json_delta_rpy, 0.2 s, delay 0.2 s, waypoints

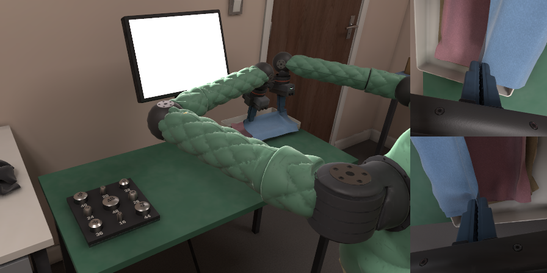R 907 -101 85, -13 -3 -99, 96 26 -13, 2. L 855 70 86, 18 5 -98, -95 -25 -19, 2. Base. Camera -360 696 727, 83 -29 -48, -31 -95 4

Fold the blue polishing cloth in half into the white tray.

{"right": {"position": {"x": 33.1, "y": 8.7, "z": -22.3}, "rotation": {"roll": 0.4, "pitch": -1.9, "yaw": 0.0}, "grip": 0.01}, "left": {"position": {"x": 33.1, "y": 8.3, "z": -22.3}, "rotation": {"roll": 0.0, "pitch": -0.4, "yaw": 0.0}, "grip": 0.01}, "base": {"forward": -0.6, "left": 0.0, "turn_left": 0.0}}
